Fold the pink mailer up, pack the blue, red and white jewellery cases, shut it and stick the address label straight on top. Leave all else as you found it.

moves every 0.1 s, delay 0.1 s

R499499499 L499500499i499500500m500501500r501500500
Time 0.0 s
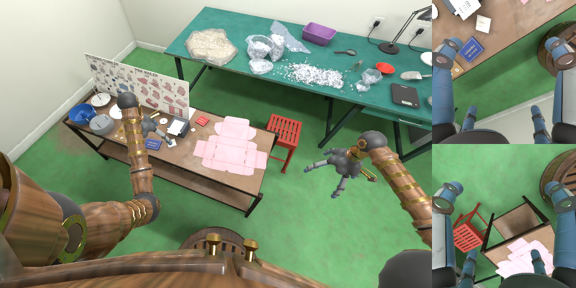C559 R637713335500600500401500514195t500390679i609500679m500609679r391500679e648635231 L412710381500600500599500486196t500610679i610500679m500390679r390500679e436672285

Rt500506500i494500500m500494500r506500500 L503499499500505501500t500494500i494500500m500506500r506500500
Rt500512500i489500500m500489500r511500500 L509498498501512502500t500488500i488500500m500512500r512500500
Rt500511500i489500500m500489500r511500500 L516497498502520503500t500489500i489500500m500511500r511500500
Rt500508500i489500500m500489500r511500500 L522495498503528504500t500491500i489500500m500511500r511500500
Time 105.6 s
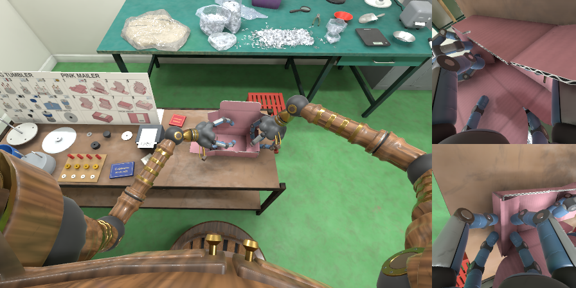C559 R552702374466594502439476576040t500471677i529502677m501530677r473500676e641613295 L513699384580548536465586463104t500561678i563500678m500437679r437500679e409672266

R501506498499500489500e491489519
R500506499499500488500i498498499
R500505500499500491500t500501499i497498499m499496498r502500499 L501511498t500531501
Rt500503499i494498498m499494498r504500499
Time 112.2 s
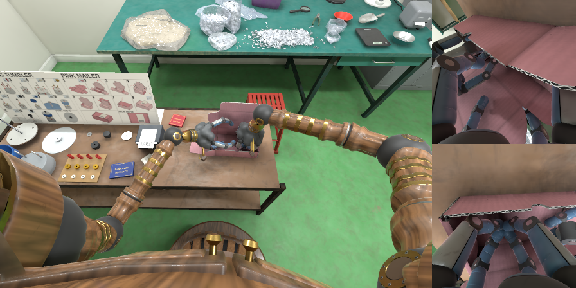C559 R535711375485598513436481575007t500488675i514500677m500515677r486500676e628616308 L512699384582546535467587464106t500562678i563500678m500437679r437500679e408671265

R500508500t500493504 L493503503498502500500t500493501i489500500m500512500r499500500
Rt500492505i505499502m500502501r495499503 L486502505496503499500t500491500i489500500m500512500
Rt500491505r494499503 L479501506494505499500t500493498i491500498m500510498r512500498
Rt500490506i505500503m501500500r494500504 L477501505494507499500t500480494i473500491m500526491r534500491
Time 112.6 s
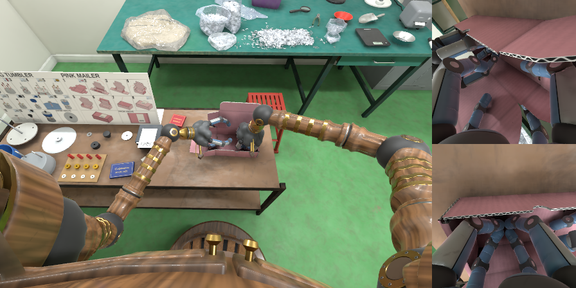C559 R536711375486598513436481575011t500488675i515500677m500518679r486500677e628616308 L506700385584548526465584459083t500553678i550500677m500451678r443500678e407670270

Rt500489506i505500503r493500504 L477502505495507499500t500470489i459500482m500541482r549500482
Rt500488507i505500503r492500504 L478502505496507499500t500501502i505500503m500494503r494501502
Rt500487507i506501503r492500504 L479502504498507500500m499477509r487501506
Rt500486507r491500504 L480502504500507500500m498466512r478502508
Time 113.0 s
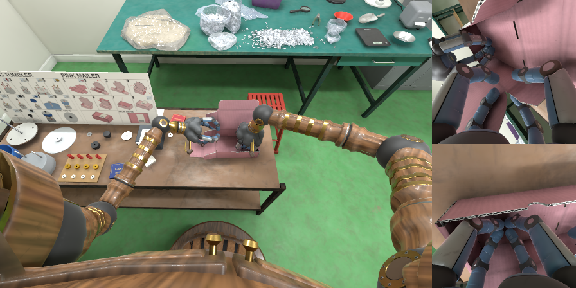C559 R535711375486598513436481575012t500487676i517499678m500518679r485500678e628616308 L497701387586548515461583460074t500548678i545500678m502455678r450500679e400666278

Rt500485507i506501503r491500504 L480502505501506500500m497478505r494501502
Rt500484508 L483502504500505500500m497486502r500500499
Rt500484508i506502503r491500505 L489502503500504500500m497493500r502500499
Rt500483508r491500505 L494501502m496498499
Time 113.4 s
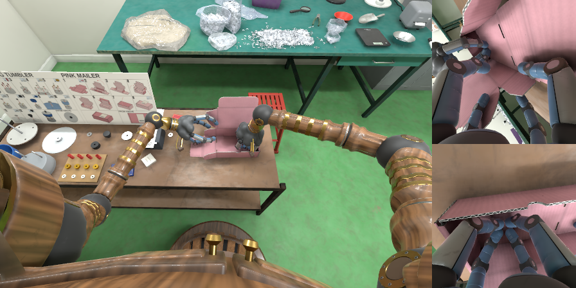C559 R535711375486598513436481575012t500486677i518500679m500518679r483500678e628616308 L491701388587548509458583464092t500550679i550500679m502439681r448500679e396663283

Rt500482508 Lm496501499r501500500
Rt500482508r491500504 L500500500m495504499
Rt500481508 Lm495506499
Rt500480508i503500501r490500504 Lm495507498
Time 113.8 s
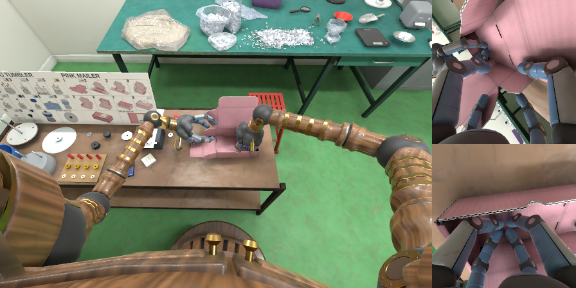C559 R535711375486598513436481575013t500485677i519500680m500518679r483499679e628616309 L490701388587548509458583464089t500550679i550500679m501442680r449500679e396663283

Rr490501504 Lm495508498
Ri502500501 L500500497499500501500m495507499
Rt500480509r490501504 L498498492500501504500m496506499
Ri501500501 L498498486500501505500m497505500
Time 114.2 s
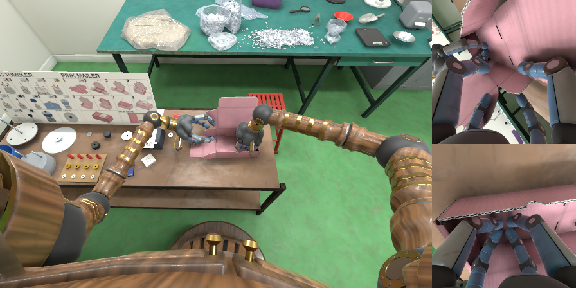C559 R535711375486598513436481575014t500485677i520500680m500518679r482499679e628616308 L490701387586550509456582464082t500550679i550500679m497449678r449500679e395662282

Rt500479509 L500499480500500504500
Rr491501504 L505500478499498503500m502500500e500506480
Ri500500501r492501504 L510499480497495502500m503499500e503506480
Ri499500500 L516499484494492502500m503498500
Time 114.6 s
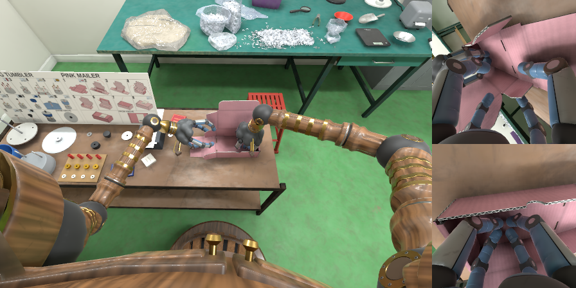C559 R535711376486598513436481575014t500484678i519500680m500518679r481500679e628616309 L492701378583554512454579459081t500550679i550500679m499450678r448500679e396665273

L521498489492491501500
Ri499500499 L524498493491492500500
Rr493501503 L525498496493494499500r502500500
Ri499500499 L515499498495497499500
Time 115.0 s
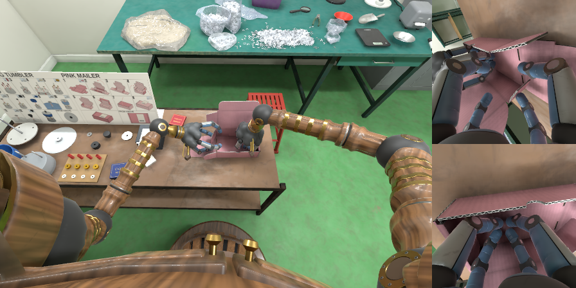C559 R535711376486598513436481575014t500484678i518500679m500518679r481500679e628616309 L501700375582556515460574446082t500550679i550500679m500449678r448501679e401668270

L500499498497499499500r502499500
Rr494501503 L479499496
L460499493499500500500
Rt500479508 L456499486500499500500e465487482
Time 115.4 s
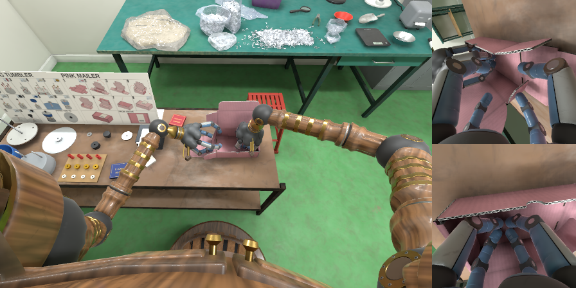C559 R535711376486598513436481575014t500484678i518500679m500518679r481500679e628616309 L490700373581556515461573444082t500550679i550500679m500449678r450500679e397667266

L464499475501498500500r499500500e449477477
Rr495501503 L480500467501495500500e447472472
Rt500479509 L497500463500491500500e456473470
Rr495502503 L511501472500486500500e472481477
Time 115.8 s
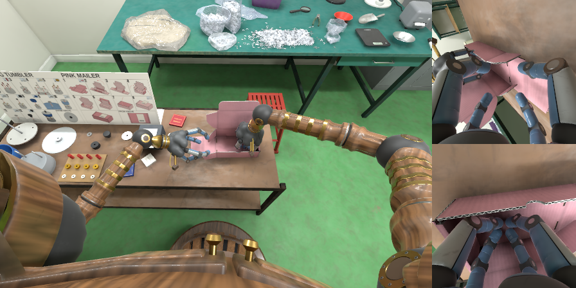C559 R535711376486598513436481575015t500484678i518500679m500518679r481499679e628616309 L484700360579556526467573440082t500550679i550500679m500449678r449500679e377656254

L521502489500483500500e490493487
L520501506501485500500e502501500
L511500518502489500500e503503510
Rr496502502 L505500523502494500500e501501518
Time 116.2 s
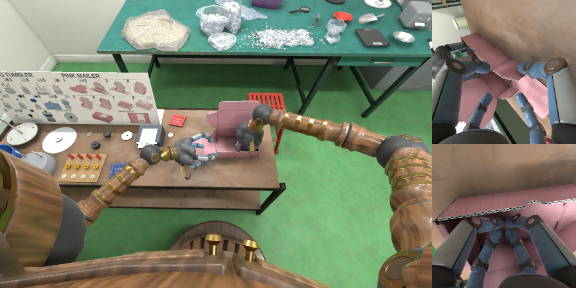C559 R535710376486598513436481575014t500484678i518500679m500518679r481500679e628616309 L490700364572555542480574436082t500551679i550500679m500449678r449500679e374655252

L505500523501497500500e500499524
L510500520501501501500e500497530
L515500516501506501500e500496535
L519500512501510500500e498492541
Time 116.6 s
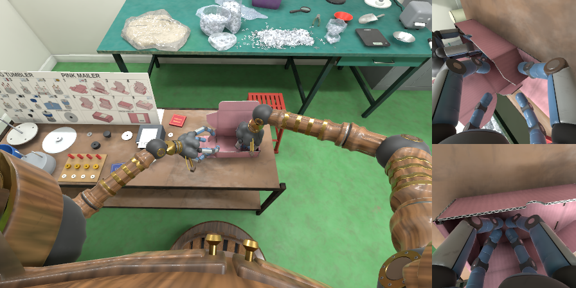C559 R535711376486598513436481575014t500484678i518500679m500518679r481500679e628616309 L494701371573556540477575437082t500551679i550500679m500449678r449500679e374654265

Rr497503502 L522500508501514499500e501492542
L525500505501515497500e507496536
L526499502501513496500e511499529
L525499501501511495500
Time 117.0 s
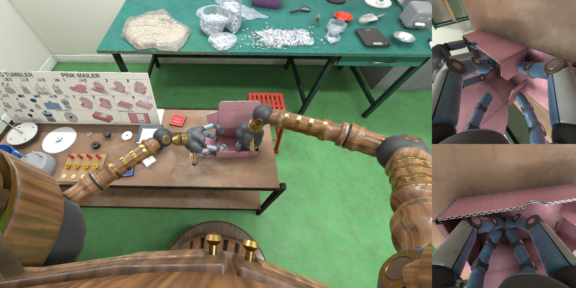C559 R535711376486598513436481575014t500484678i518500679m500518679r481500679e628616309 L506701373582552522467576445082t500551679i550500679m500449678r448501679e376651281

L525499500500510495500t500501500i501500500m500499500r500499500
Rr497502501 L520499500500507496500t500504500i503500500m500497500r498499500
L513498500500503498500r497499500
Rr498502501 L507499500499501499500t500503500
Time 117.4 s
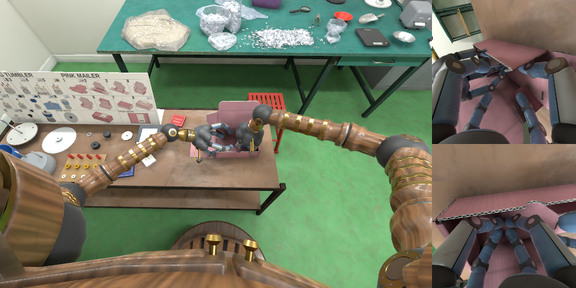C559 R535711375486598513436481575014t500484677i518500679m500518679r481501679e628616309 L513700373586548515465578447088t500554679i553500679m500447679r447501679e381652288

L504499500
Lr498499500
Lr498498500
hold
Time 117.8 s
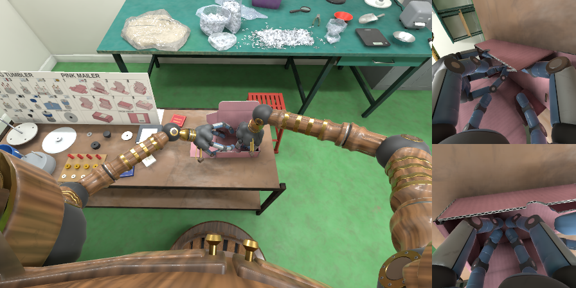C559 R535711376486598513436481575014t500484677i518500679m500518679r481501679e628616309 L513700373586548514466577447089t500555679i553500679m500446679r446500679e382652288

Lt500500501
Rr499501501
Rt500478509
Lt500499500
hold
Lr499498500
hold
Rr499500501 Lt500499499
hold
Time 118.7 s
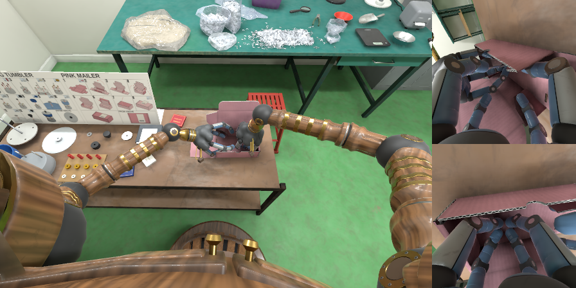C559 R535711376486598513436481575014t500484677i518500679m500518679r482501679e628616309 L513700373586548514466577447088t500554679i553500679m500446679r446500679e382652288

hold
Lr500499501
hold
Rr499500500 Lt500501500
hold
Rr500499500
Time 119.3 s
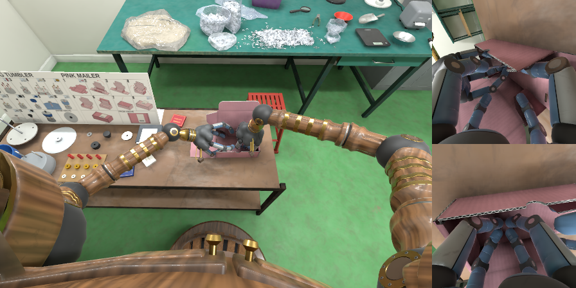C559 R535711376486598513436481575014t500484677i518500679m500518679r482501679e628616309 L513700373586548514466577447087t500553678i553500679m500446679r447500679e382652288

hold
hold
Lt500501501r499499499
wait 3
Rr501498500
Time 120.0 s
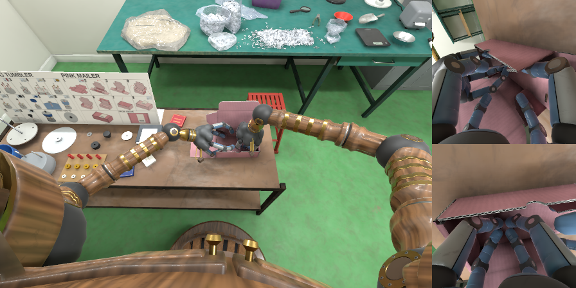C559 R535711376486598513436481575014t500484677i518500679m500518679r482500679e628616309 L513700373586548514466577447088t500554679i553500679m500446679r447500678e382652288

hold
Rt500477509
L499499500
Rr500499500 L493499500
L485500499r498499501
L480500499499500500500t500500499
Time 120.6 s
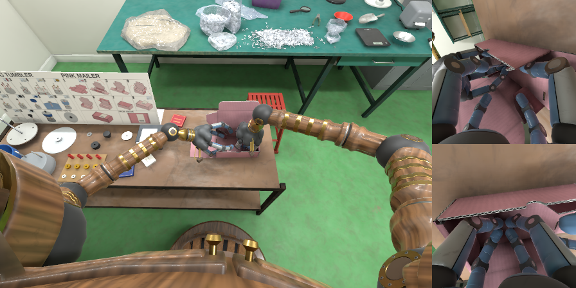C559 R535711376486598513436481575014t500484677i518500679m500518679r483500679e628616309 L510700373586548515466577447088t500554679i553500679m500446679r447499679e380652286

L477499500
Rr499499500 L476499500498501501500
L476499500r501501500
L479499500498500500500
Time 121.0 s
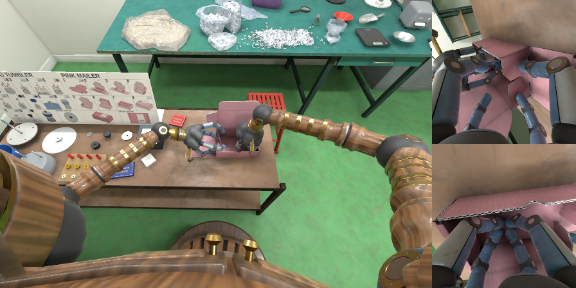C559 R535711376486598513436481575014t500484677i518500679m500518679r483499679e628616309 L499700373586549513465576445088t500554678i553500679m500446679r445499679e375650283

Rt500477509r499500500 L485499500e493495498
L492500500
L497500500
Rr500501500
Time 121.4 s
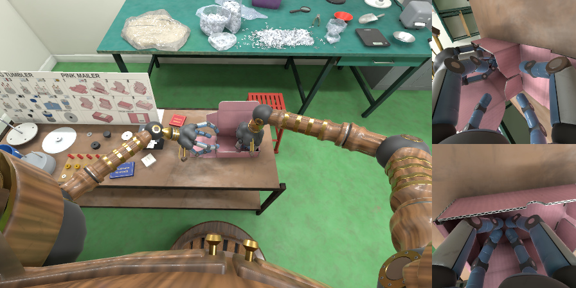C559 R535711376486598513436481575014t500484677i518500679m500518679r482499678e628616309 L495700373586549513466575444088t500554678i553500679m500446679r446500679e373648282

Rr500501501
Li499500500r501500499
R502505498500499501500 L495500501496500502500t500495501i495500500m500504501r506500500
R502496498500497501500t500476509i501500500m500501500r498501500 L486500503491500505500t500491501
R502482497500495500500t500471508i506500500m500506500r493500500e506488503 L474499504487499508500t500496500i495500500m500505500r505500500
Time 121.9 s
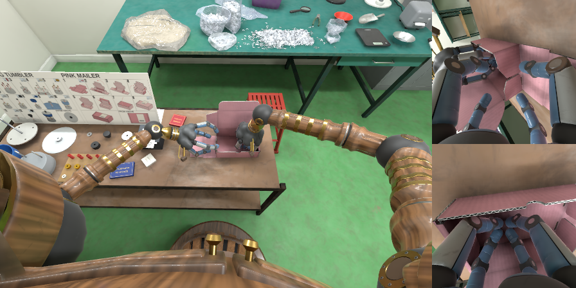C559 R535709375485598512435481573021t500477681i518500679m500518679r482500679e628615308 L492700374585553509463570439081t500549679i550500679m500449679r450500679e371645284

R502469497500494500500t500470504i512500500m500512500r488500500e508480505 L464498504485499511500t500496500i495500500m500506500r505500500
R505462499500496500500t500490497i515500500m500515500r485500500e510478504 L459497503488499511500t500495498i494500498m500507498r507500498
R509464499499498499500t500508494i511500500r489500500e510479502 L460498500494500508500t500486496i483500494m500518494r518500494
R517474499498499497500t500514495e508482502 L469500498499501506500t500497499i495500499m500505499r505500499
